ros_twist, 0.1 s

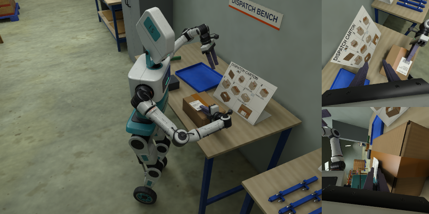R 381 22 995, -61 73 -31, 19 -24 -95, 12. L 425 246 1202, 41 -11 -91, -26 -97 0, 54. Base. Camera 467 -1279 2074, -21 74 -64, 97 25 -3

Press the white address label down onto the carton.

right_twist: {linear: {x: 0.054, y: -0.064, z: 0.024}, angular: {x: 0.00, y: 0.00, z: 0.00}}
right_gripper: {position: 0.012}
left_twist: {linear: {x: 0.000, y: 0.000, z: 0.000}, angular: {x: 0.00, y: 0.00, z: 0.00}}
left_gripper: {position: 0.054}
cmd_vel: {linear: {x: 0.000, y: 0.000}, angular: {z: 0.00}}
